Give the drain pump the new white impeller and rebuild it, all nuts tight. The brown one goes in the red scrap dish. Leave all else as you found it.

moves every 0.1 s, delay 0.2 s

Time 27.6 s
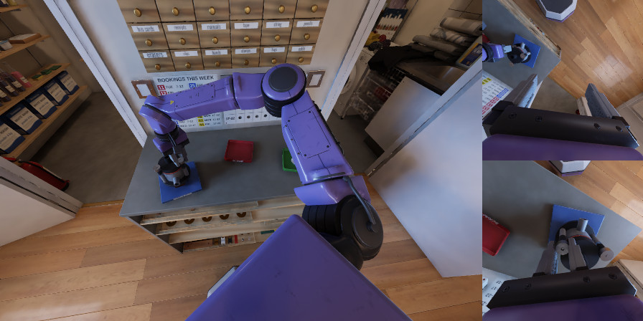C551 R443619350500600500432500427024e524545340 L389539300500600500423500436094e426513231 E460550

hold
R500500499500504500514
R500500499500525500500
R500500499500549500500
R500500500500567500500
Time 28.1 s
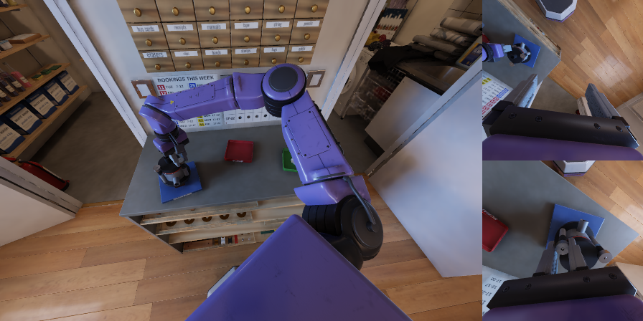C551 R443619350500600500433500426024e524545340 L389539300500600500423500436094e427513231 E460550

R500500501500573500500
R500500501500574500500
R500500500500575500500e500496498
R500499499500575500500
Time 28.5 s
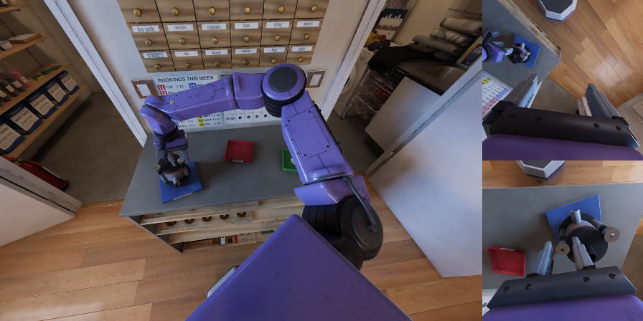C551 R443619350500600500401500484038e524545340 L389539300500600500423500436094e427513231 E460550

R500499499500575500500
R500499500500574500500
R500500500500574500500
R500500500501574500500
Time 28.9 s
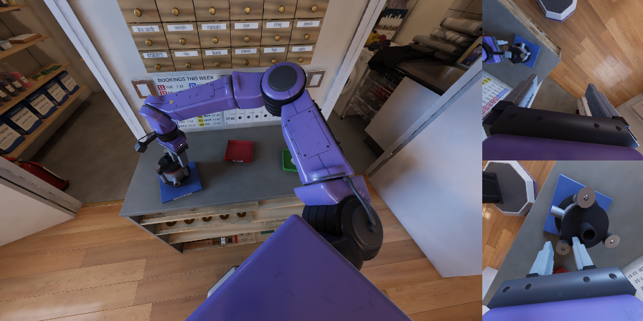C551 R443619350500600500426500567038e524544340 L389539300500600500423500436094e427513231 E460550

R500500500501575500500
R500500500501575500500
R500500500500575500500
R501500500500574500500
